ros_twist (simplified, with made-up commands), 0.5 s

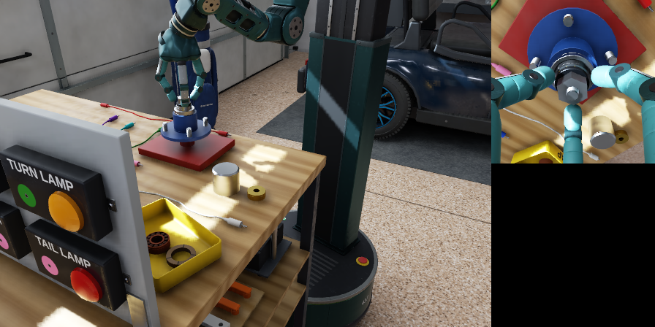R 491 -75 986, 0 0 -100, -44 90 0, 40, tips 0 -28 152, 24 14 152, -24 14 152. Base. Camera 1040 665 1308, -63 -61 -49, -70 72 0

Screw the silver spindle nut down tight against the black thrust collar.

twist: {linear: {x: 0.000, y: -0.001, z: -0.001}, angular: {x: 0.01, y: 0.00, z: 0.96}}
gripper: {position: 0.039}
thumb: {thumb_x: 0.000, thumb_y: 0.000, thumb_z: 0.000}
index: {index_x: 0.000, index_y: 0.000, index_z: 0.000}
middle: {middle_x: 0.000, middle_y: 0.000, middle_z: 0.000}
cmd_vel: {linear: {x: 0.000, y: 0.000}, angular: {z: 0.000}}
